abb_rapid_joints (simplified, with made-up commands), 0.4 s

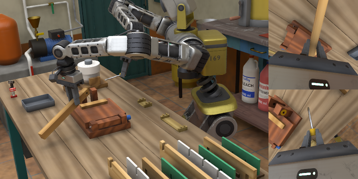R joints 117 14 -94 121 -84 84 -56, 325 5 966, 31 -1 -95, -28 -96 -8, 17. L joints 118 33 -124 68 -58 87 69, 533 252 962, -8 -3 -100, 69 -72 -4, 23. Torso joints 329. Base. Camera 393 1700 1572, -6 -93 -37, -99 9 -6
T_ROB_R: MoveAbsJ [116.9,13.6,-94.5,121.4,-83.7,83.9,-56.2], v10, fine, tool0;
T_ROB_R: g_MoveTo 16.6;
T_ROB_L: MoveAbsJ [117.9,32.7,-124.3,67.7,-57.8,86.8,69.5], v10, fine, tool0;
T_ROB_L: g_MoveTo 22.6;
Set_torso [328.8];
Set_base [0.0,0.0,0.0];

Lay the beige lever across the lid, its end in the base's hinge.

T_ROB_R: MoveAbsJ [116.6,12.4,-96.7,124.1,-92.0,79.4,-66.3], v60, fine, tool0;
T_ROB_R: g_MoveTo 0.4;
T_ROB_L: MoveAbsJ [119.3,30.3,-123.6,70.3,-56.9,89.7,91.3], v80, fine, tool0;
T_ROB_L: g_MoveTo 0.0;
Set_torso [326.8];
